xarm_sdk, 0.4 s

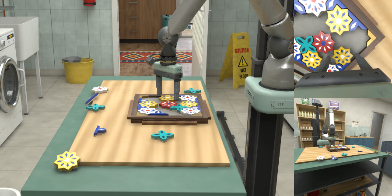R 82 -442 55, 0 0 -100, -72 -70 0, 81. Camera 1588 -478 529, -95 -3 -31, -3 100 -1
arm.set_servo_cartesian([81.9, -441.9, 54.8, 180.0, 0.1, -45.7])
arm.set_gripper_position(623)

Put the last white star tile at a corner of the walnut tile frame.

arm.set_servo_cartesian([48.8, -499.9, 67.3, 179.5, -1.5, -52.5])
arm.set_gripper_position(646)
